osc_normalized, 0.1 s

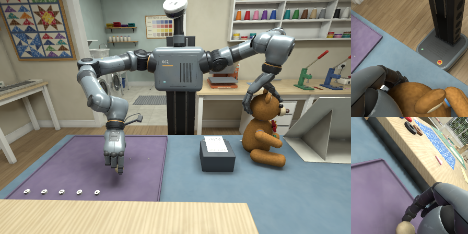R 648 -164 52, 9 -12 -99, 95 30 5, 14, tips 17 24 123, 25 65 125, 6 45 64, -14 42 56. L 413 379 219, 5 43 -90, 18 89 43, 96, tips 17 14 121, 29 -104 123, 6 -107 123, -17 -98 121. Base. Camera 1102 101 469, -90 -11 -42, -11 99 -2

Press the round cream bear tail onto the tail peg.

[0.001, -0.003, 0.000, 0.065, 0.001, -0.093, 1.00, 0.000, 0.000, 0.000, 0.000, 0.000, 0.000, 0.000, 0.000, 0.000, 0.000, 0.000, 0.000, 0.000, 0.000, 0.000, 0.000, 0.000, 0.000, -0.83, 0.000, 0.000, 0.000, 0.000, 0.000, 0.000, 0.000, 0.000, 0.000, 0.000, 0.000, 0.000, 0.000, 0.000, 0.000]
